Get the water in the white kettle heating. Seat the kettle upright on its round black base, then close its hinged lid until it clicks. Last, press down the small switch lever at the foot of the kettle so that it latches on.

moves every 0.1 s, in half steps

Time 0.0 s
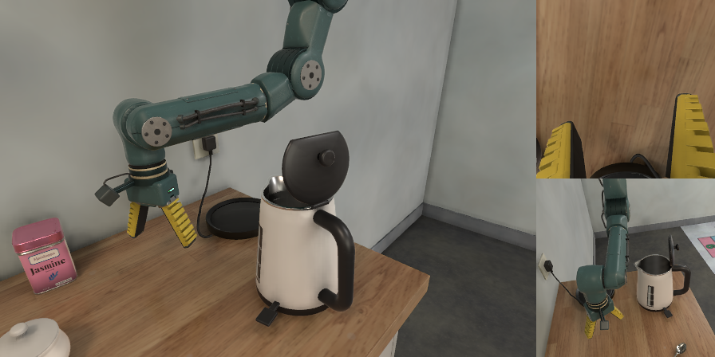C523 R447588379499600500406500533092e514517409

hold
B495500500
B482500500
B466500500
B457500500
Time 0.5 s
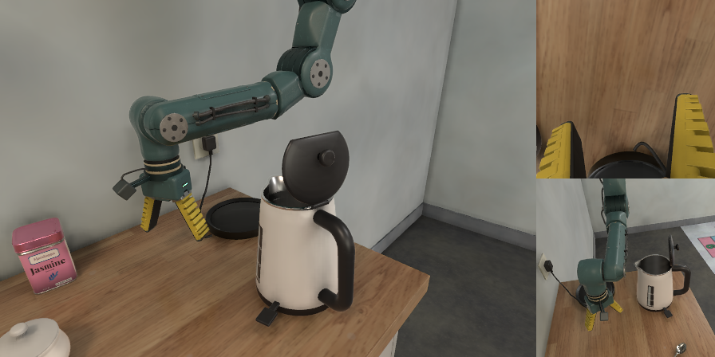C523 R454588385500600500406500533092e519517414

B459500500
B470500500
B486500500
hold
hold
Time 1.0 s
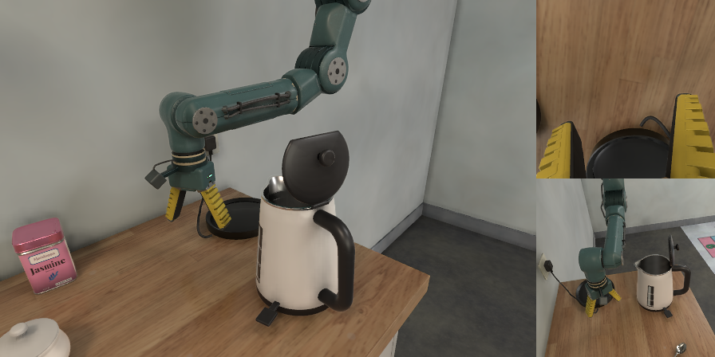C523 R461588393499600500406499533092e529517423

hold
hold
hold
hold
R506494506502494500500
R511488513502486500500
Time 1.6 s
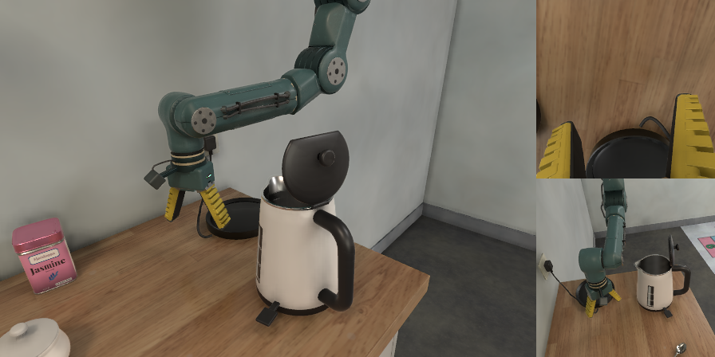C523 R461588393499600500405499531092e529517423

R524480524504472500500
R534468535506458500500
R547460546510442501500
R556454552512432499500
R564454553512424497500
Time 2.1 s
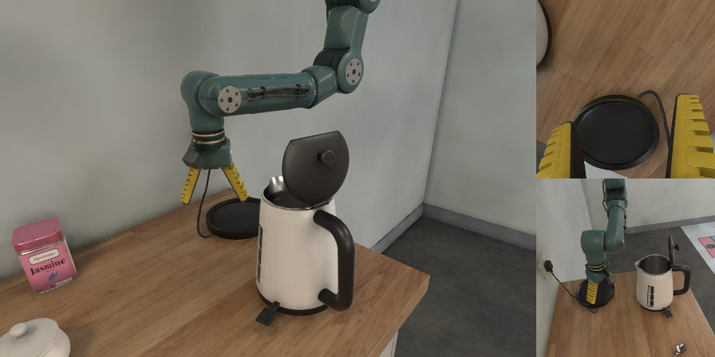C523 R472579403497600506401498488092e541518432

R567456549512420495500
R571460543515420493500
R571466537515418491500
R572472529513418491500
R572478523511420491500
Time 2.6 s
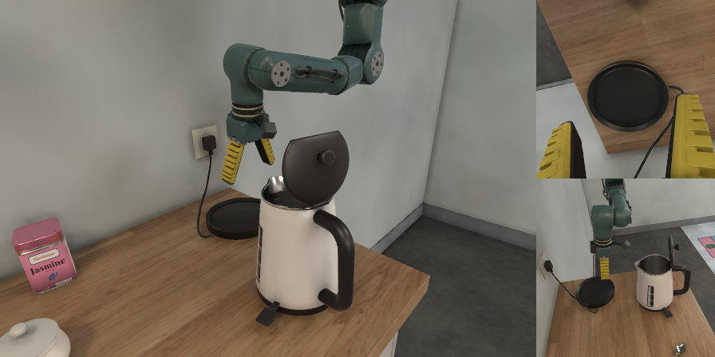C523 R490568414494599515436508424092e556515446

R573484515511420489500
R574488509511420489470
R572494501509420489500
R570500497509422489500
R567504489509426489500
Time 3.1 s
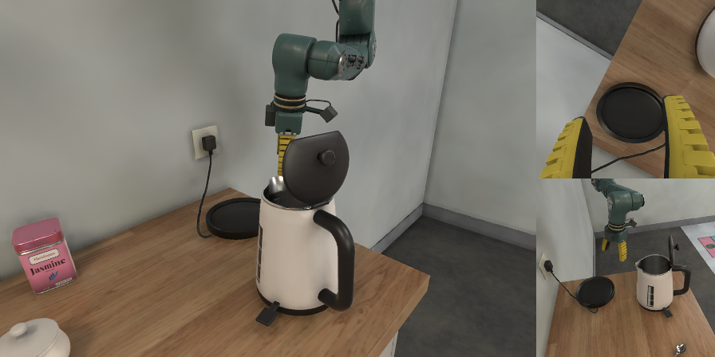C523 R510565416490598519505519402069e556508467

R563506485507428488500
R562510480507430488500
R560512476507430490500
R560516470505430492500
R561520466507428492500
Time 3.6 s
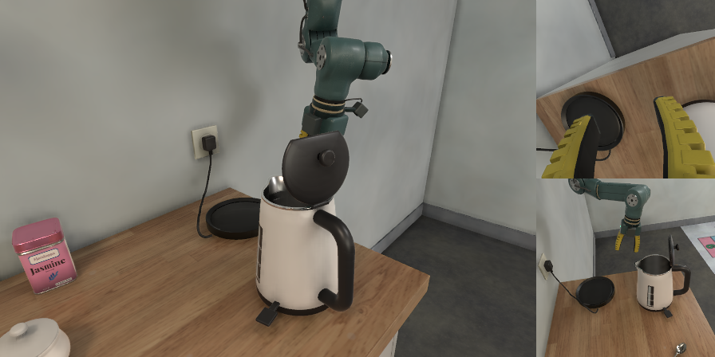C523 R526568411484597518566523429062e532505475

R559522460506426494500
R559524454506424496500
R556526452508424499500
R554526446508424501500
R550526446508424505500
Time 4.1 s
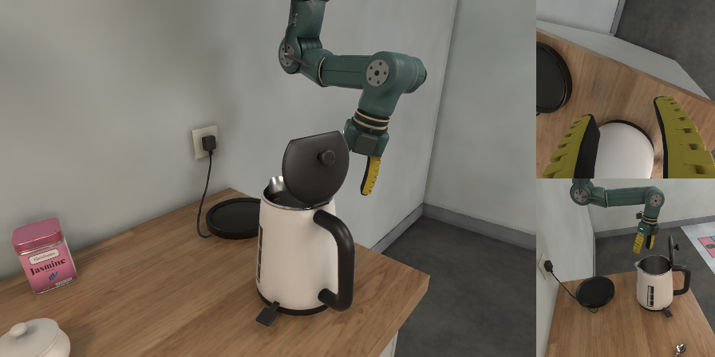C523 R541574399475596511596526491062e522511459

R544524445510426507500
R538524445509428511500
R534522442511428515500
R528522444513430517500
R526518444513432519500
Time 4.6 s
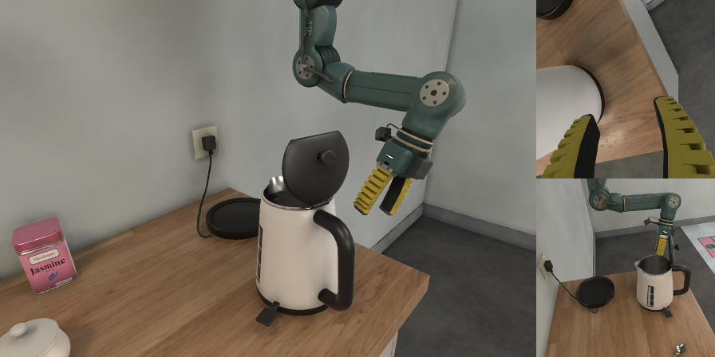C523 R551580383460592499576534556062e531516444

R520516445512434523500
R516514445514436527500
R510512447516440531500
R506510448518442533500
R500506450519444536500
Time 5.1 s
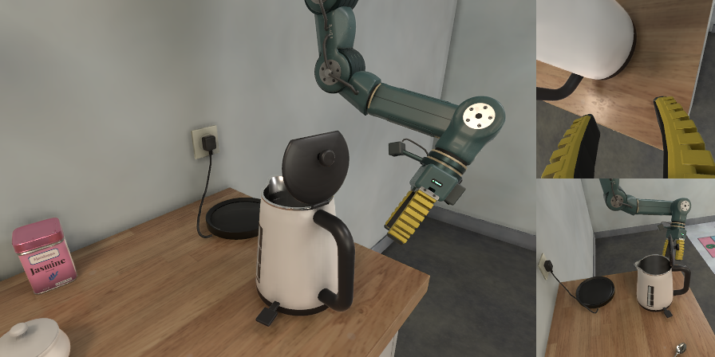C523 R555584369442580483522535591062e542519433

R495502454519448538500
R491498455521452542500
R489496457521454544500
R483494459523458546500
R477490462523464548500
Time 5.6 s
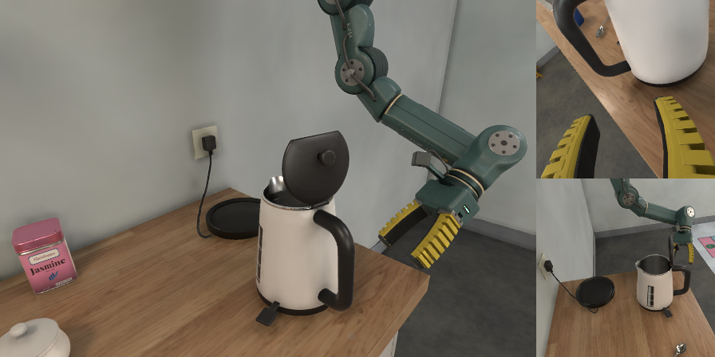C523 R552584357425558468469513594062e552518425

R473484464523468548500
R466482467524470550500
R458482469524476550500
R454480471523480548500
R456482475517486539500
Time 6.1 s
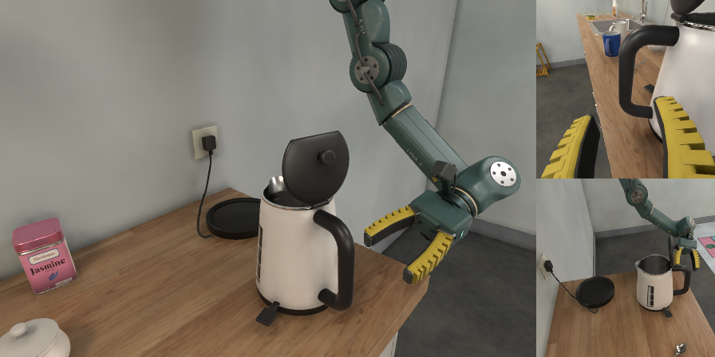C523 R542579347414529458450473582062e557517418

R461486483514490531500
R473490486509494521500
R480496493505496512500
hold
R498498500
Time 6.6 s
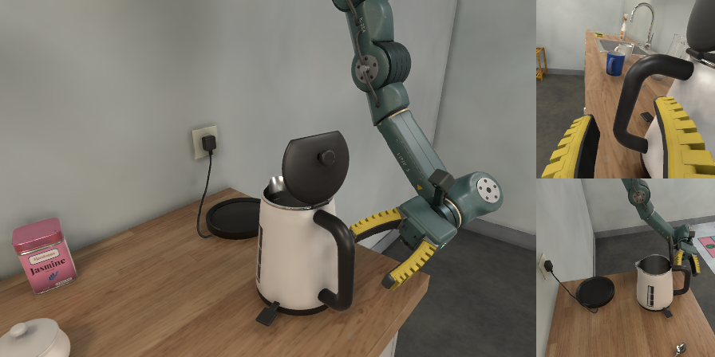C523 R535577344413517455452458577062e557516414

hold
hold
R492502497
R480504493
R467508486
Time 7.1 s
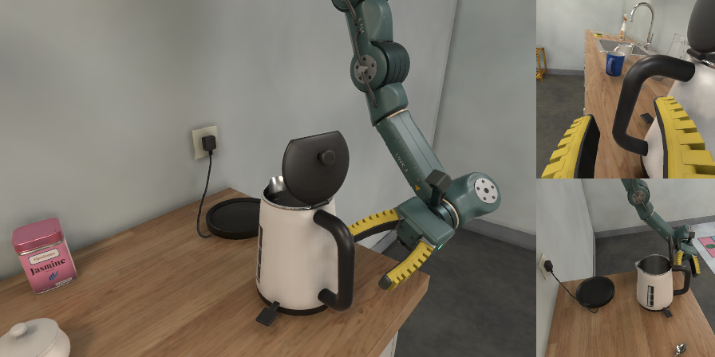C523 R534577343413518455452458577062e556516414

R457510479498500500500
R450510476
R450510476500500500500
R453510479
R460506477500500500460
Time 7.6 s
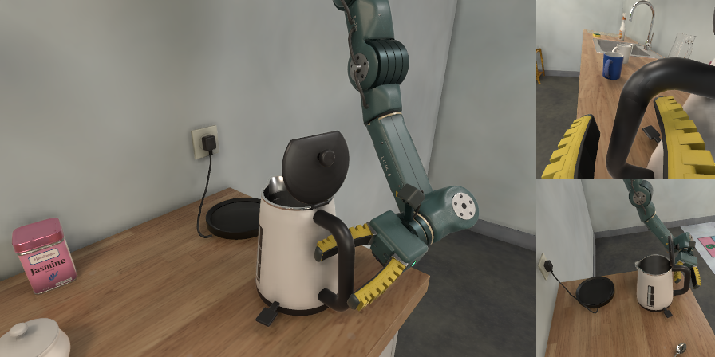C523 R521580337412517455452459577062e553515408

R465506483502500500460
R473502486504500502460
R482498493506498504460
R490490495508498505461
R494490502510498505500
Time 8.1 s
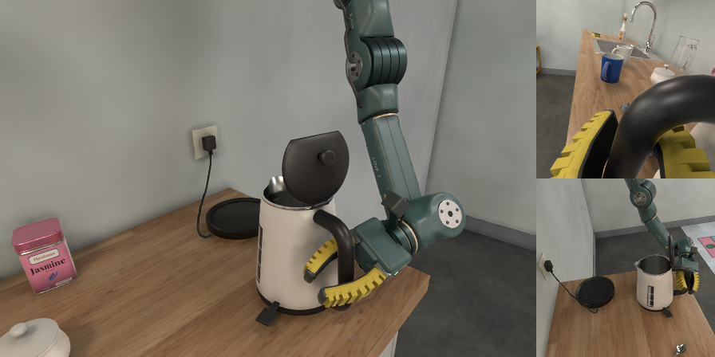C523 R514579334412517455453454575011e551515406

R498490500510498505500
R500490500508498505500
R500492498506498504500
R500494496
hold
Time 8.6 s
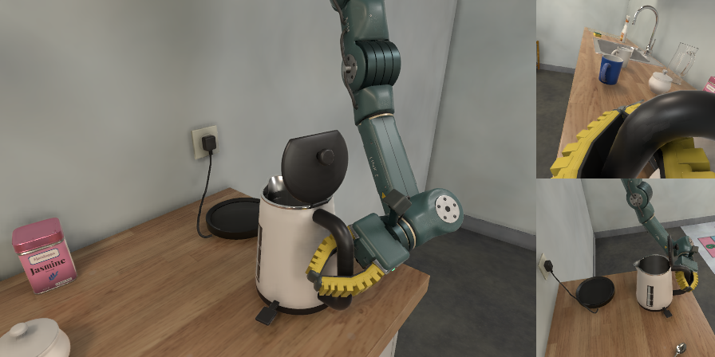C523 R514578334412516455453449572000e550516408

hold
hold
R502496498
R502490498504500500500
R502482502504498502500
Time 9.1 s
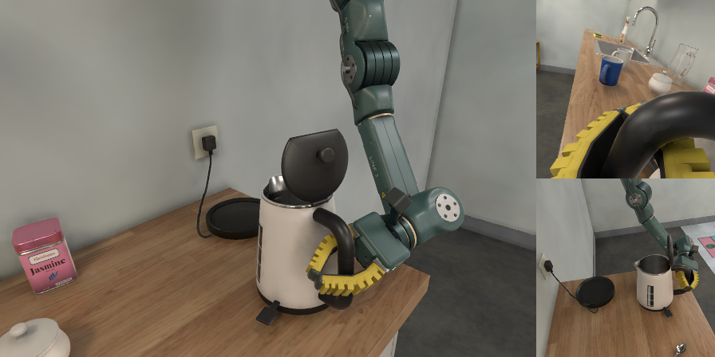C523 R514577334412515454453449573000e550516410

R502472506
R497464514506500504500
R490458523510502507500
R479454537510504507500
R468458548508508507500
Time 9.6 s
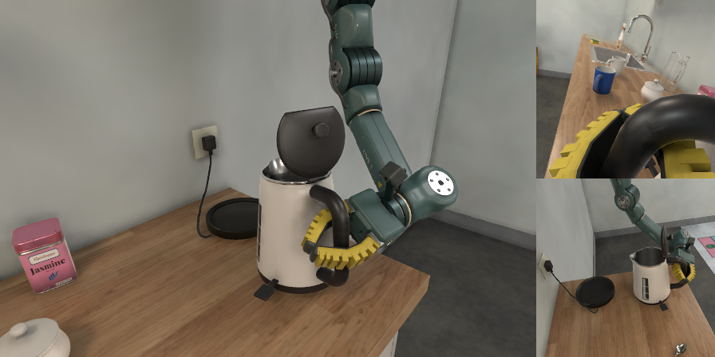C523 R512568340412513455455449573000e545519423

R458468555508512505500
R449478560508514503500
R445486566508516501500
R443490566508518501500
R445492564508518501500
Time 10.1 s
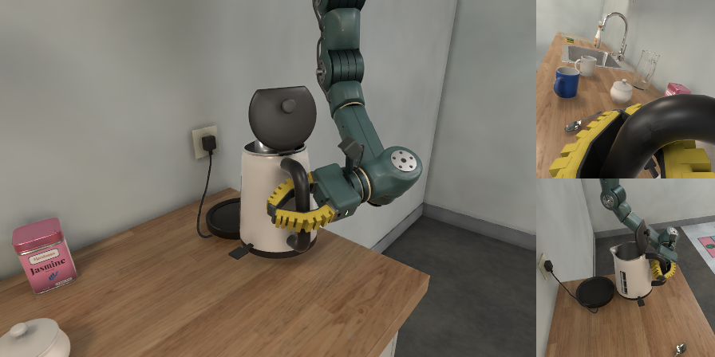C523 R499563357406511467466449579000e542519438

R445496566510518501500
R445498568510518501500
R445498566510518501500
R445500566508518499500
R445502568508516499500
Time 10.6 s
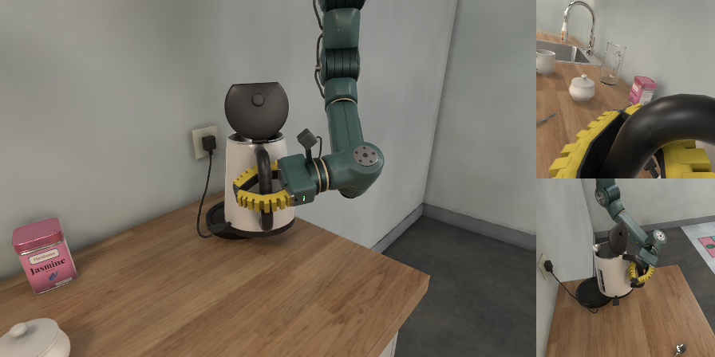C523 R483562375402511482479449584000e543518447

R447504568510516499500
R449506568510516497500
R451506563508516497500
R456510557508514497500
R465512544508510497500
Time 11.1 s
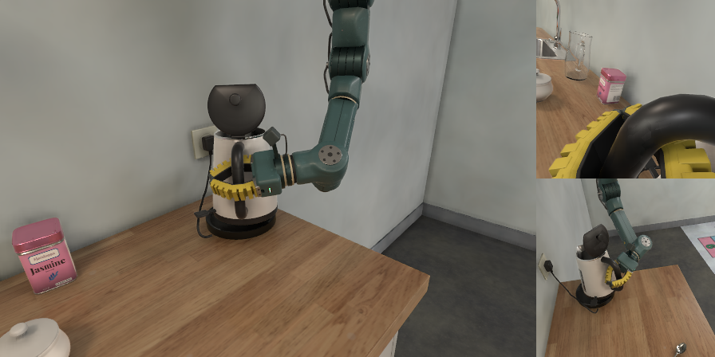C523 R470565392401511496491449586000e551517450

R474510532510508497500
R483506517
R491504507508502497500
hold
R498498502512502495500
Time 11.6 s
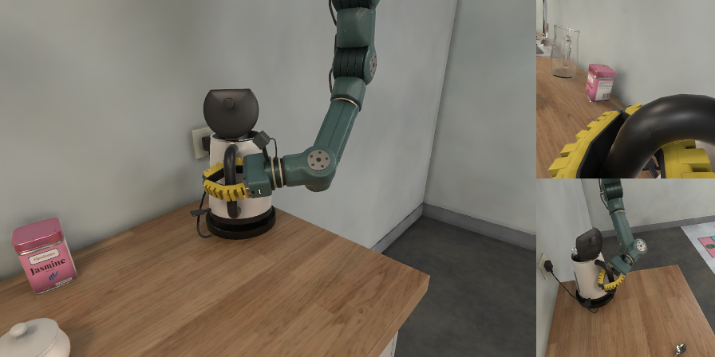C523 R467567397401511500494449586000e553517448

hold
R498496500510500495500
R498498502510500495500
R498498502512500495500
hold
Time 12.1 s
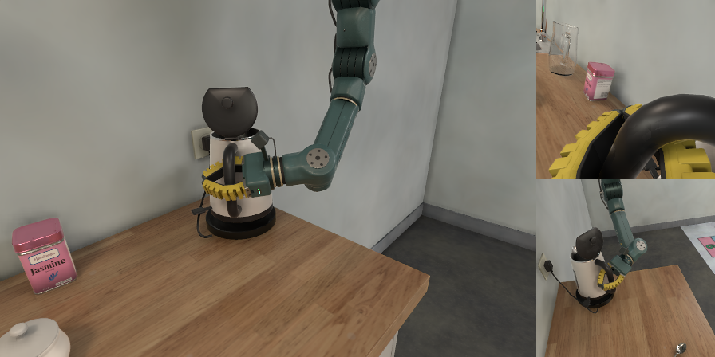C523 R466567397401512501494446584000e553517448

hold
hold
R498498500510500495500
R498500502
R498502502
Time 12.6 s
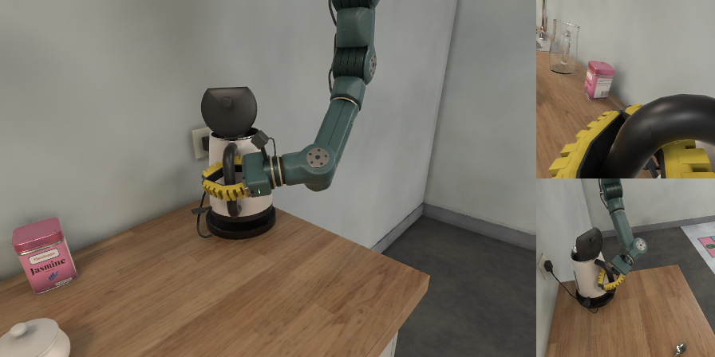C523 R466567397401513501494446584000e553517448

R498508502
R496512502
R496516502
R496516502
R498516502
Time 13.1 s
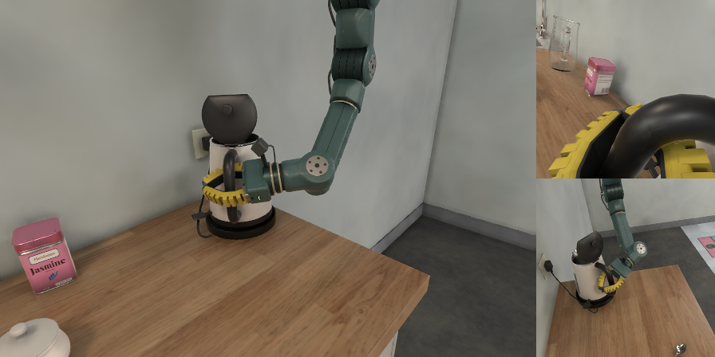C523 R466571397401512501494446584000e552518446

R498516502
R498514502504502494500
R500512502499506492500
R502516502482508495540
R502518500478508496540
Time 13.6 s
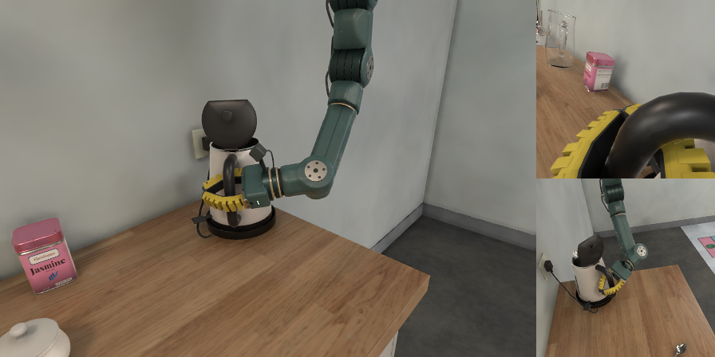C523 R466574397401515503496451587003e550518444

R504516502486508497540
R502510502492508495540
R502506502494504498530
R500502500
hold
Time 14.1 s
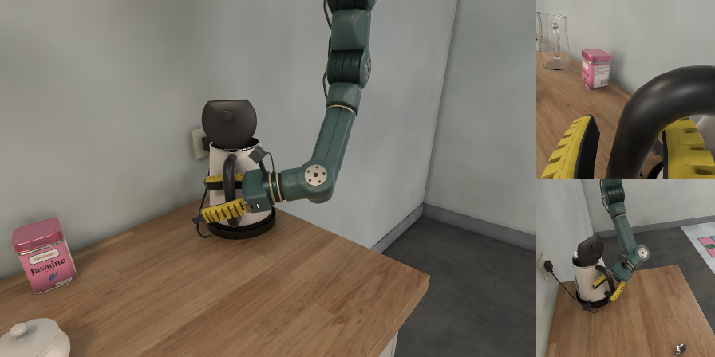C523 R466577397402517507499459591063e548519442

hold
hold
hold
hold
R510498499
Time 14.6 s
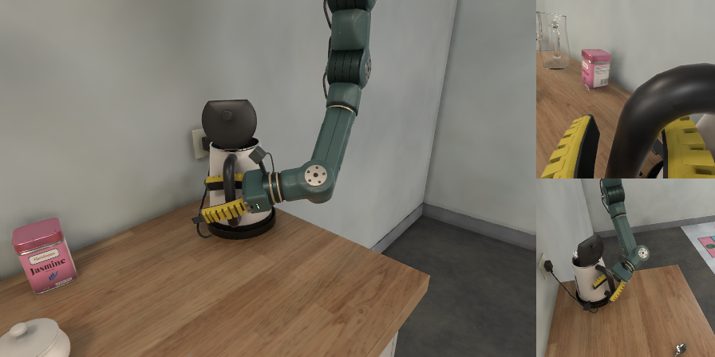C523 R466577397402517507499459591063e548519442

R522496498
R542494497
R554490496
R559488494500502498500
R557484490500502496460
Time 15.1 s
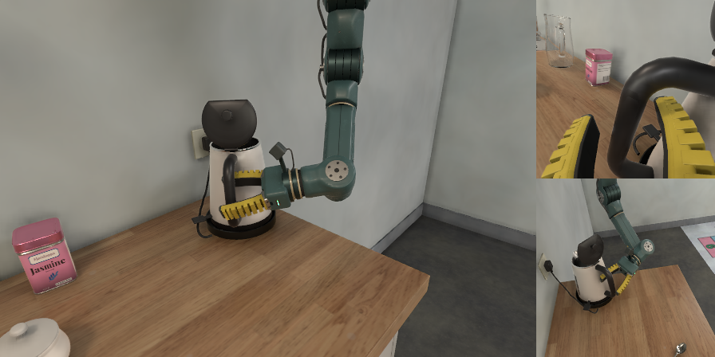C523 R478575396402518507499459591063e545518448

R551474482501504488460
R544460473503506480460
R529444466502508468460
R514430469499510458460
R498422478493508453500
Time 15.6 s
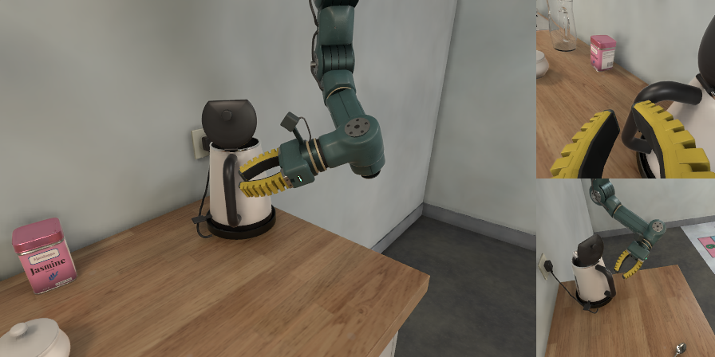C523 R487563390409540512494459591012e541515452

R485418489491504453500
R473418506487502453500
R469420518483502455500
R469430536483502461500
R473442546484502467500
